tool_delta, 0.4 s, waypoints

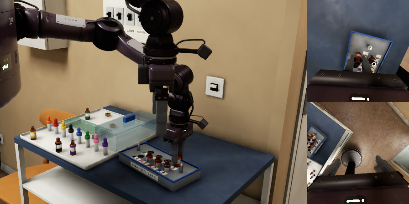R 17 266 698, 0 100 0, 5 0 -100, 110. L 93 557 1089, 0 100 0, -62 0 -79, 22. Base. Camera 620, 1 31 95, 100 -2 0

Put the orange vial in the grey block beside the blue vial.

R500499500500500500500 L500500514500500501478 B500500500
